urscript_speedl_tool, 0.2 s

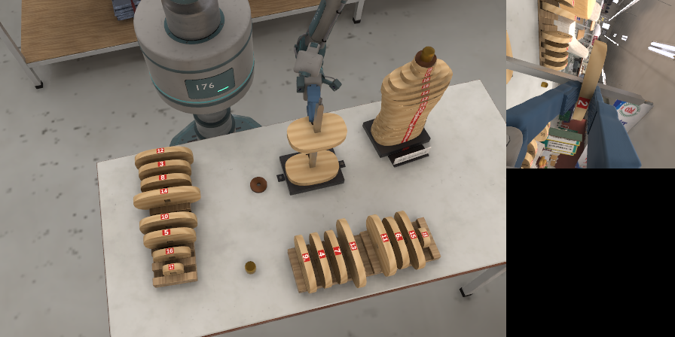R 118 1051 721, -1 -1 -100, 1 -100 1, 17. Base. Camera 1283, -4 88 48, 100 5 0

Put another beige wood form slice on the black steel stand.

speedl(in_tool([0.002, -0.226, -0.001, 0.00, 0.00, 0.00]), a=5)
rq_move(254)
set_base([0.000, 0.000, 0.00])
